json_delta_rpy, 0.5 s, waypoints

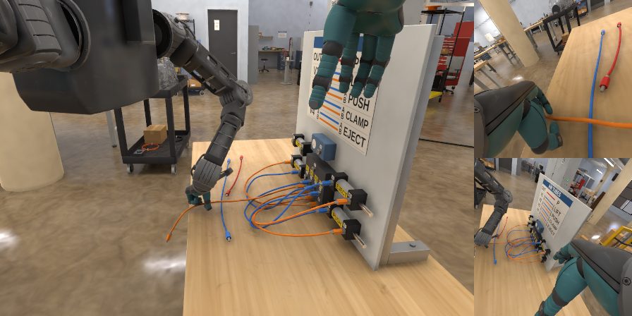R 512 -244 513, -17 7 -98, 39 92 0, 96, tips 15 -12 123, 21 106 124, 4 106 125, -13 107 122. L 149 216 9, 10 14 -99, 81 -58 0, 9, tips 17 -30 107, 18 -65 108, 6 -43 74, -10 -40 66. Base. Camera 478 -629 575, -22 90 -38, 97 24 0

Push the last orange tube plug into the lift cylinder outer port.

{"right": {"position": {"x": 0.1, "y": 0.3, "z": -0.1}, "thumb": {"thumb_x": -0.1, "thumb_y": 0.1, "thumb_z": 0.0}}, "left": {"position": {"x": -0.3, "y": 0.7, "z": 0.1}, "rotation": {"roll": -0.1, "pitch": 0.0, "yaw": -0.1}, "grip": 0.02, "thumb": {"thumb_x": 0.0, "thumb_y": -5.0, "thumb_z": 0.0}, "index": {"index_x": 1.2, "index_y": 6.0, "index_z": 0.1}, "middle": {"middle_x": 0.0, "middle_y": -0.2, "middle_z": 0.3}, "ring": {"ring_x": 0.0, "ring_y": 0.0, "ring_z": 0.1}}}
